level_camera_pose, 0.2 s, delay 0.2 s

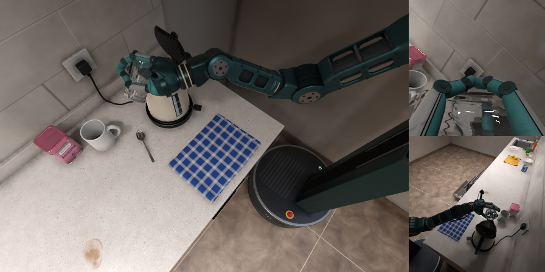R -208 430 403, -93 8 35, 33 -13 93, 11, tips 0 -8 152, 2 1 149, -26 15 148. Camera 723, 0 90 43, 100 0 0
R448608351407508535533487593011t500500500i500500500m500500500

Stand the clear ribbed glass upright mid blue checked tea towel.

R449607352406507533534505594012t500524485i476486480m523486491
